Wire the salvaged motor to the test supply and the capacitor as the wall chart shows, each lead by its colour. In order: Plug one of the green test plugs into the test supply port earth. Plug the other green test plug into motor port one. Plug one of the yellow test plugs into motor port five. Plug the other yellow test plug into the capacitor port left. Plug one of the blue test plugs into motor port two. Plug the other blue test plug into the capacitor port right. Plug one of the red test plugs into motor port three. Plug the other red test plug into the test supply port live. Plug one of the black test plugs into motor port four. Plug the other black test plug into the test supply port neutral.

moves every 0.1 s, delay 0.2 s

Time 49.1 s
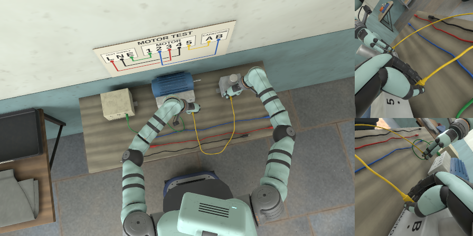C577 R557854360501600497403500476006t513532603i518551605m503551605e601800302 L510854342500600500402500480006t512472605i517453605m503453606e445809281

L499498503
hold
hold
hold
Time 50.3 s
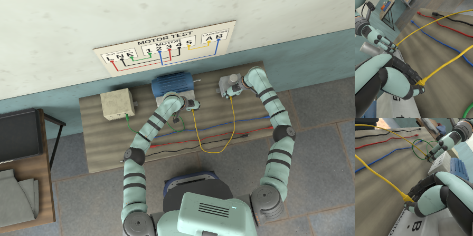C577 R557854360501600497403500476006t513532603i518551605m503551605e601800302 L510853344500600501402500479006t512472605i517453605m503453606e446808281

L498499505
L498498505
L498498505
L498499505
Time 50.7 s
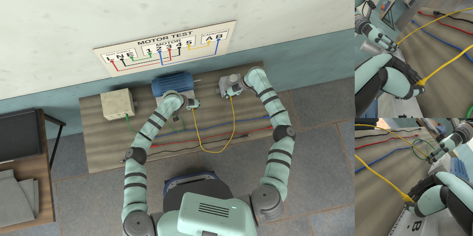C577 R557854360501600497403500476006t513532603i518551605m503551605e601800302 L509853347500600501402500479006t512472605i517453605m503453606e448807282

hold
hold
Lt500482493
hold
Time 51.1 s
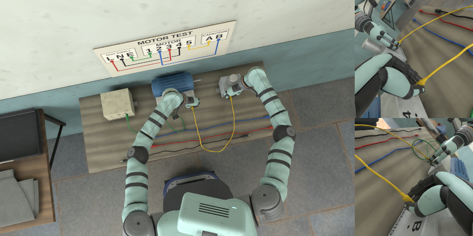C577 R557854360501600497403500476006t513532603i518551605m503551605e601800302 L509853348500600501402500479006t513472605i517453605m503453605e450806283

hold
L498499502
L497499504
L497499504
L497499504
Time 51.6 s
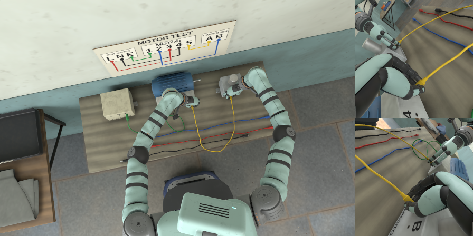C577 R557854360501600497403500476006t513532603i518551605m503551605e601800302 L509853349500600501402500479006t513472604i517453605m503453605e450806283

Rt498512495 L497499504
L497499505
hold
hold
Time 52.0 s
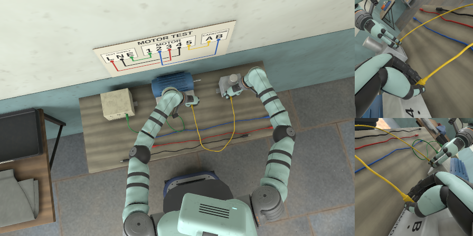C577 R557853360501600497403500476006t513532603i518551605m503551605e601800302 L509853350500600501402500479006t515472604i517453605m503453605e452805284

Lt496482493
hold
R499499500t499509496i499493497m501495498 Lt497486496i500509497m501505498
R499499499t500503499i500498499m500498499 L498499501t499495499i500503499m500502499
R499499498t500499500i500501500m500501500 L498499501500501500500t500501500i500499500m500499500
Rt500499500i500502500m500502500 L499499500
R500499497 L500499498t500502500i499498500m500498500
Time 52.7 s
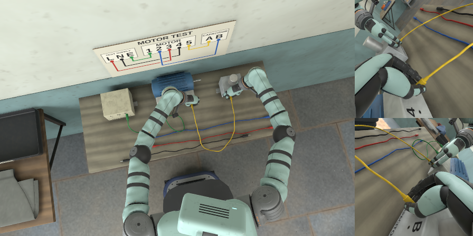C577 R557854360501600497403500476008t513530603i518552605m503551605e601800302 L509854351500600501402500480008t516473605i518452606m503452606e453804284

R500498494501501500500m500501500 L500498494i499498500m500497500
R500498491502503500500 L500498491t500503500i500496500m500496500
R500498488502504501500 L501498488500501500500
R499498486502503501500 L501498486t499501500i500496500m500497500
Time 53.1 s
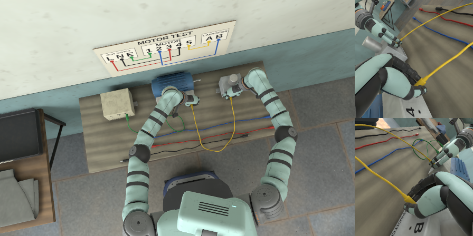C577 R557854358501600498402501478011t513529603i517553605m504553605e605801300 L509854350500600501402500480013t515476605i517450606m503449606e451806283

R499498490 Lt498499500i500498500
L499499496
Rt500499500 Lt498498500
hold
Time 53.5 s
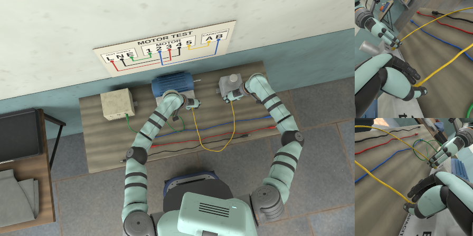C577 R557854355500600500402500481011t513530603i517553605m503553605e610802297 L509854346499600501402500481017t514476605i517447606m503447606e448807282

Rt500498501i500499500m500498500 Lt499495500i500504500m500503500
R499498500t500501501i500497500m500496500 Lt500494500i500506500m500506500
R499498501 Lt500496499i500502499m500501499
Rt500503500i500497500m500497500 L498498499t501492498i500505498m500503499
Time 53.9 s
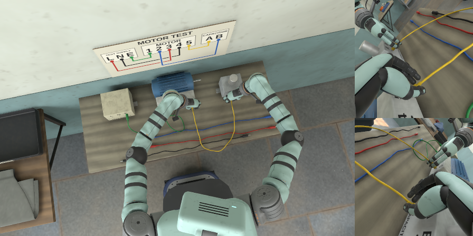C577 R557854355500600500402500481009t512529604i517551605m503550605e609802297 L509854346499600500402500481009t513471605i517451606m503450606e448807282

Rt500499500i500501500m500501500 Lt500498500i500501500m500502500
Rt501504499i500499500m500499500 Lt500497499i500501500m500501500
R500498500t501505498i500498499m500499499 Lt500493498i500504499m500502499
R500498502t500504499i500499500 L498498501t500491497m500503498
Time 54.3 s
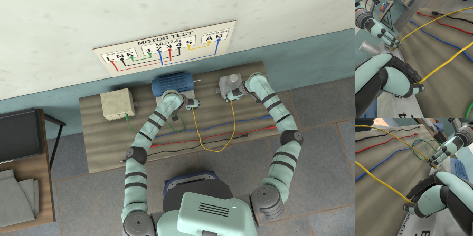C577 R557854356500600500402500481007t513530604i517550605m503550605e609802297 L509854346500600500402500481006t513469605i517452605m503450605e448807282

R499498504i500499499m500498499 L497498504i500504499m500503499
R499498505i500499500 L497498505
R499498506t498503499m500497499 L497498506
R498498507t497504499i500498500m500496499 L496499507t497493498
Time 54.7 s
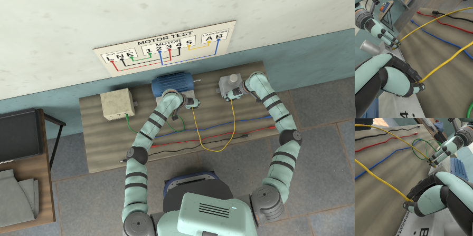C577 R558854357500600500402500481006t515531604i517549604m503550605e607802298 L509854347500600500402500481004t516468604i518452605m503450605e449807283

R497499508t495505498i500497499 L496499508t496494498
R497499508t496507498i500495498m500495498 L496499508t495495498
R497499506t498509497i500494498 L496499508i499504499
Rt499508497 L498498506t494496499m500502499
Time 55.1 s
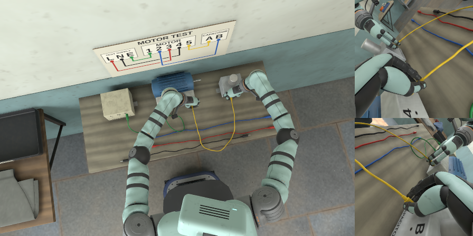C577 R557854360500600500402500481007t513530604i518550605m503550605e604801300 L508854350500600500402500481005t520468604i518452606m503450605e452805283

R498499501t500507498i499496499m500497499
R499499500t500508497i499495498 L498498502t490494498
R500499499t500510497m501496499 L498499500i500504499
R501499497i500494498m501496498 L498499498t489495499i500503499m500501500
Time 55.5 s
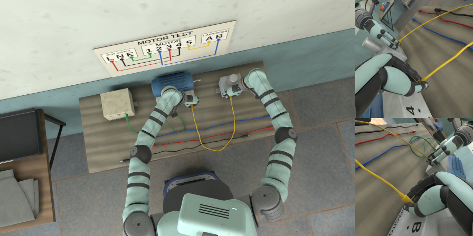C577 R557854360500600500402500480007t513530604i518550605m503550605e603801301 L508854350500600500402500481006t522470605i517451606m503451605e453804284

R501499494 L498498496t490495499
R500498493t500506499i500496499m500497499 L499498495t490495498
R500498493t501507498 L500498495
Rt502509497i499495498 Lt493497499i500503499
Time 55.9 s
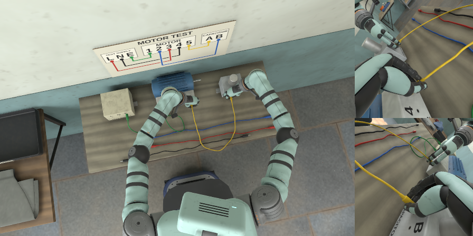C577 R557854359500600500402500481008t511529604i518549605m504550605e605801299 L508854349499600500402500481006t518469605i517451606m503450606e450806283

Rt502511496m500496498 Lt496497499
R499498499t502507498i500497499m500497499 L499498499t497495499m501502499
Ri500496499 Li500502499
Rt501506498 Lt498495498
